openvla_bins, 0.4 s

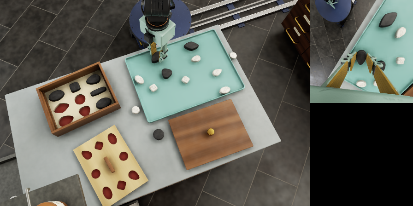R 13 -229 1181, 1 33 94, 72 65 -24, 43. Camera 1083, -2 -33 -94

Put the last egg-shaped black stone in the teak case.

121 123 97 127 125 117 55
